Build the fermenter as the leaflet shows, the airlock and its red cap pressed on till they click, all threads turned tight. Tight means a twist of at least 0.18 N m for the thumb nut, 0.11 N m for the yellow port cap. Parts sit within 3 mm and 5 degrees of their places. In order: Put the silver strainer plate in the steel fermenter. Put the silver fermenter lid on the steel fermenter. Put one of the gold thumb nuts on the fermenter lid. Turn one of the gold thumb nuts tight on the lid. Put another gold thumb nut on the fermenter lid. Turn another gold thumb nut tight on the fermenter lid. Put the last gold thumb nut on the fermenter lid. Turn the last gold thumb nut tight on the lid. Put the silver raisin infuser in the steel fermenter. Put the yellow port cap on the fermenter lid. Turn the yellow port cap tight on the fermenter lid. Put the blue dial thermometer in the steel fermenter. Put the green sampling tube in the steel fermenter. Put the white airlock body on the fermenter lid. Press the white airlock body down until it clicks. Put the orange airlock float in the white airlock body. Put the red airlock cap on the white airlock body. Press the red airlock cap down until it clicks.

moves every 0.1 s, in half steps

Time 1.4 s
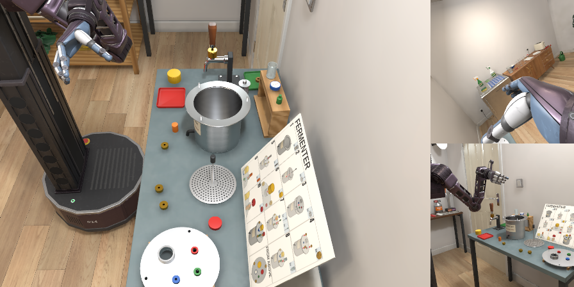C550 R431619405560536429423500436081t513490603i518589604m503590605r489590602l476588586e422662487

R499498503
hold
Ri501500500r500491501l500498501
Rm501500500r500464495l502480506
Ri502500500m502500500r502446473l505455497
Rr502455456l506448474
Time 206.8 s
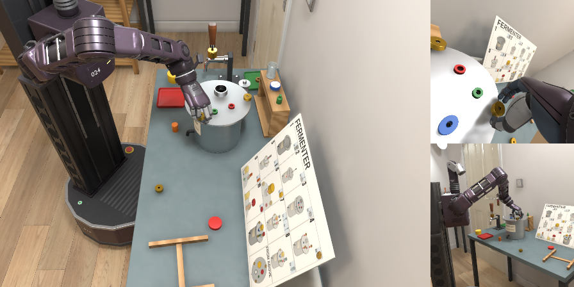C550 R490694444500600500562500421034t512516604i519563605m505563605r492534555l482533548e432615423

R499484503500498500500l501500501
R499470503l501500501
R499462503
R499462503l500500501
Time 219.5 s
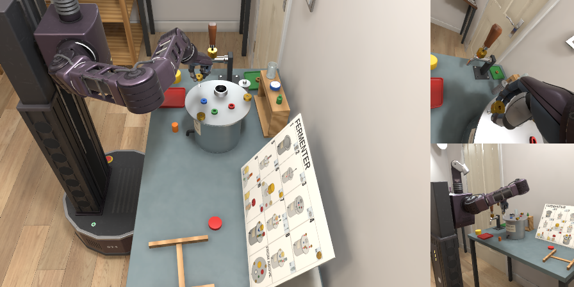C550 R487688483500600498575501566019t513522604i520554605m505552605r491536547l482535543e458633402

R498510501
R499510503
R499510503
R498510501
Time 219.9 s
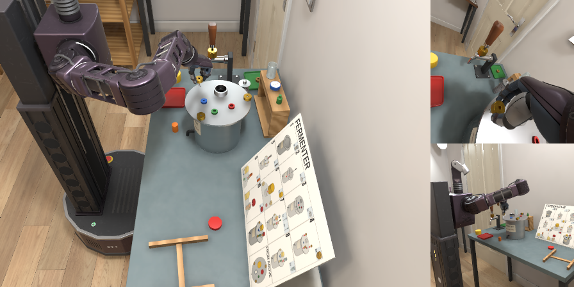C550 R487690483500600498575502566019t513522604i520554605m505552605r491536547l482535543e459634402

R498510501
R499510503
R499510503
R499510503
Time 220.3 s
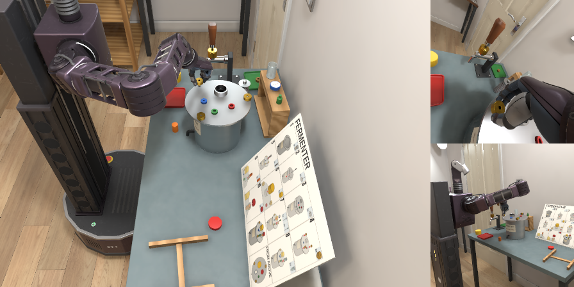C550 R487693483499600498575502566019t513522604i520554605m505552605r491536547l482535543e460636402

R498510501
R498508501
hold
hold
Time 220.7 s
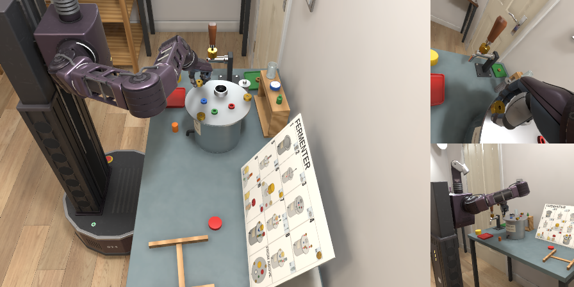C550 R487694483500600498575502566019t513522605i520554605m506552605r491536547l482535543e460637402

R499502503502516499500t502517495m499490495
R496502502504536498500t502518494
R496502502504564498500i499494498e519488535
R497502504503588501500e526456567
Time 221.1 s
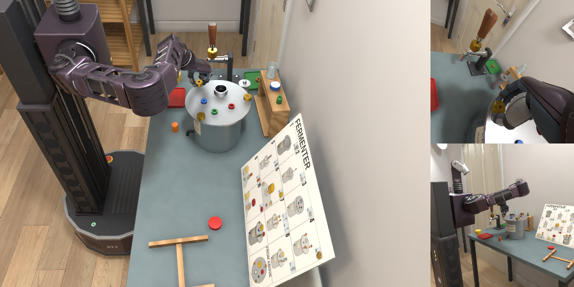C550 R487694482500600499584500554018t513522604i520554605m505552605r491536547l482535543e461636405

R498502505500602500500e525414601
R497502504498604501500e511390628
R499500503497604499500e494386643
R499500503497606499500e479400648
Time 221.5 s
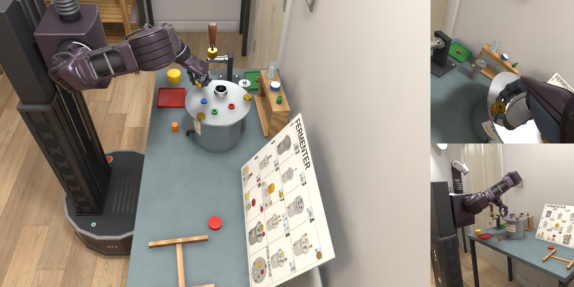C550 R487694482499600500598501482018t512522604i520554605m505552604r491536547l482535543e464618427

R500500500499608498500e473426640
R500500500499608498500e475452626
R501500502499606498500e482476604
R501500502500606500500
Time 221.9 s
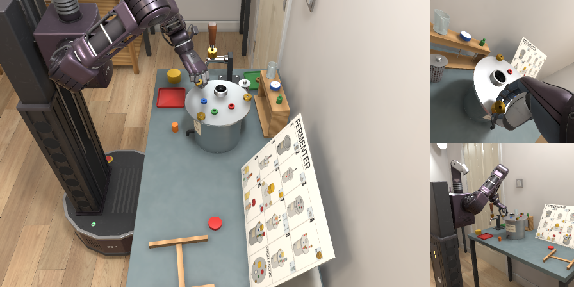C550 R487694482500600500562500422018t512522604i520554605m505552604r491536547l482535543e459607451

R501500502500606500500e507518555
R501500502500600500500e501514553
R500500504499568498500
Rt504518495
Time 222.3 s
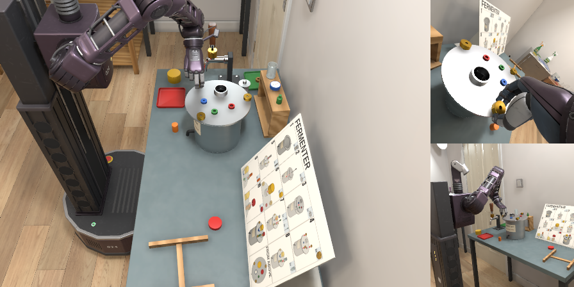C550 R486694482500600500504500400018t511522604i520554605m505553605r491536547l482535543e460609461

R501500502500506500500
hold
hold
R501498502500496500500t502509498i499496499m500494498
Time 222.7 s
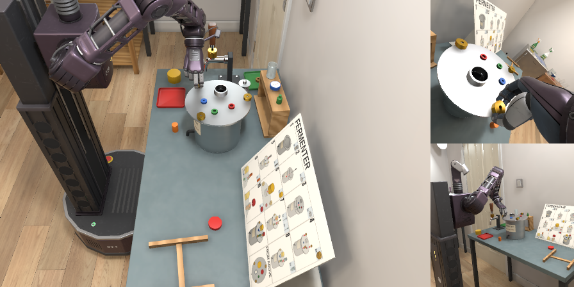C550 R486694482500600500502500400018t512522604i520554605m505552604r491536547l482535543e460609461

R501496502500486500500t499500500i500499500m500499500
R503496501500452500500t500498500i500502500m500502500e501496470
R503496501500416500500t500496500i500504500m500504500
R501496502502394499500t500494500i500508500m500509500r500500501l500500501
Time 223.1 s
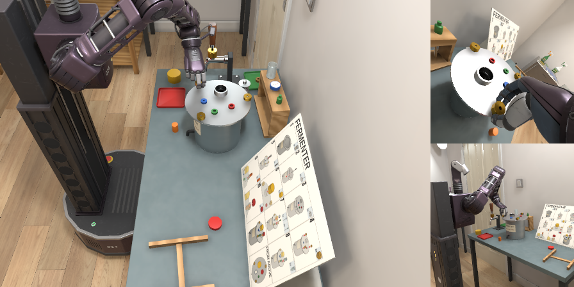C550 R487694482499600500531500405024t512519604i520556605m505555605r491536547l482535543e460608457

R499498503502388499500t500495500m500509500r501497503l500500503e481470451
R497500504500388500500t500498500i500504500m501506500r500499505l500499503
R497500504500388500500r500499503l501498505e505506406
R499500503500390500500t501501500r500500502l501498503e517534374
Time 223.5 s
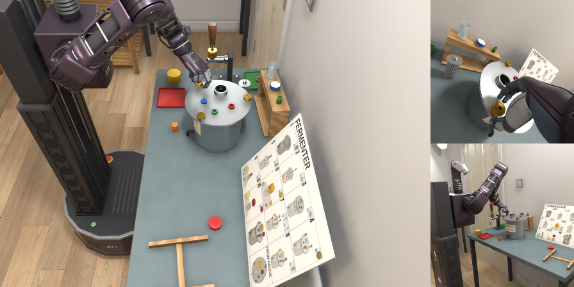C550 R487694483499600499588500453035t512515604i520562605m505563605r491534551l482534546e458605444

R500500500502390499500r500500502l500499502
R500500500502388499500l500500501e497548370
R497498504500388500500r500500502l500500501e492558370
R499498503500390500500r500500502l500500501e489572381
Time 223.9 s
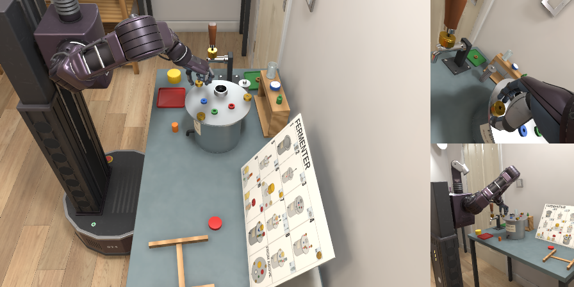C550 R487694483499600500596501527034t513516604i520562605m506563605r492534553l482533549e458614419

R501500502500392500500
R501500502502404499500r500500502l500500501e481524447
R501498502502416499500
R501498502502428499500l501500501e499528476
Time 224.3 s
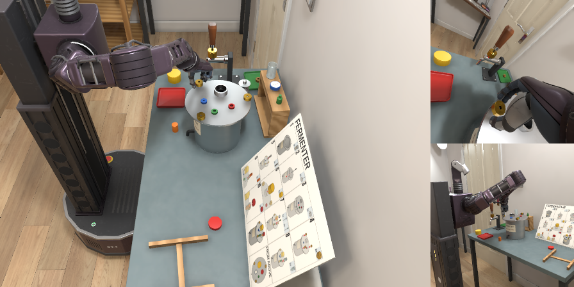C550 R486694483499600499559501581034t513516604i520562605m506563605r492534555l482533550e455620407

R502498504502452499500
hold
hold
hold
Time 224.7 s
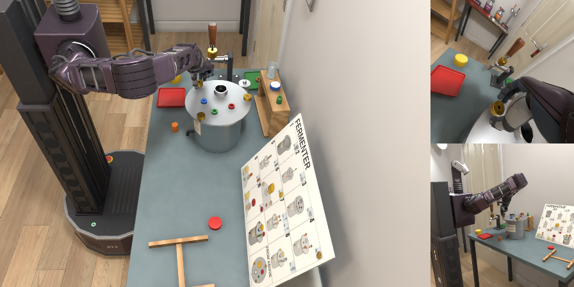C550 R487694483500600500541500591034t513516604i520562605m506563605r492534556l482533550e456625404

Rt500504500i500496500m500496500e500508496
hold
R498500501499502498500t500504500m500495500e500514491
Rt500504500i500496500m500495500e503516492
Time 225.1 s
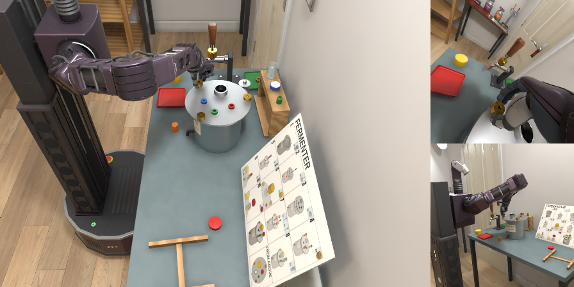C550 R487694483500600500541500591027t513520604i520559605m506559605r492534556l482533550e456626403

R496500502500504500500i500496500m500495500
R498498501500506500500t500501500m500495500
R499500503500508500500t500499500i500496500m500498500
R499500503500510500500t500504499i500499500
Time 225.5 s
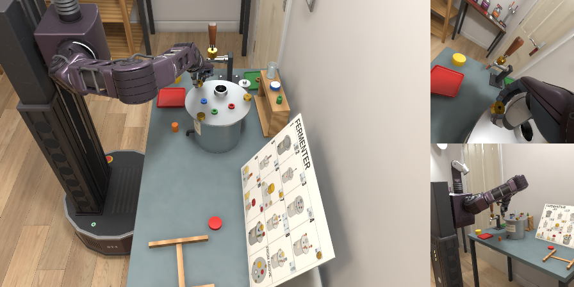C550 R487694483500600500545500589023t512520605i520555605m506555606r492534556l482533550e456627403

R498500501500518500500t501512497i499497499m499496498r500500498l500500498
R498500501498528501500t502519495i499495498m499493497
R498500501498554501500i499493498m499492497r500500497e507506505
R499500503498578501500t502513497m500494498l501500498
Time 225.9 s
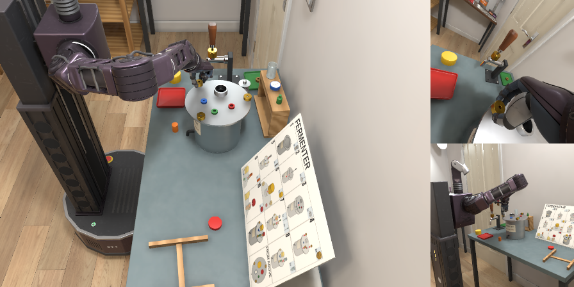C550 R487694482499600499562501579019t511523604i520555605m505554605r492534554l482533548e456626404

R499498503499596498500t503511497r500500498
R499498503499604498500t503513497i498492498m500493498r500500498l501500498e531480563
R499498503502606499500t504515496r500500498l500500498e528460589
R499500503500606500500t504517495i498491498m500493497r500500498l500500498e515426617
